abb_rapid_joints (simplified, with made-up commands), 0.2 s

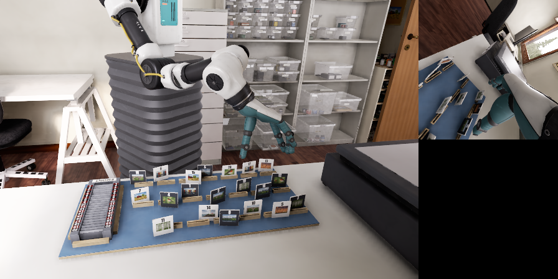R joints 40 4 70 29 -77 -62, 642 -199 160, 23 -12 -97, 54 84 3, 96, tips 15 -12 123, 21 106 124, 4 106 125, -13 107 122, -28 104 102. Torso joints 388. Base. Camera 947 -772 460, -60 70 -39, 75 66 2
MoveAbsJ [40.4,3.9,69.7,28.7,-77.0,-62.1], v10, fine, tool0;
g_MoveTo 96.0;
Set_thumb [15.0,-12.1,123.1];
Set_index [21.1,105.7,124.2];
Set_middle [4.0,106.3,125.3];
Set_ring [-12.5,106.7,121.6];
Set_little [-28.1,104.4,102.2];
Set_torso [388.5];
Set_base [0.0,0.0,0.0];

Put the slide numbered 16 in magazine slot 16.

MoveAbsJ [41.7,2.2,68.2,27.6,-78.3,-64.0], v80, fine, tool0;
Set_thumb [14.9,-12.0,123.1];
Set_base [0.1,0.1,0.0];
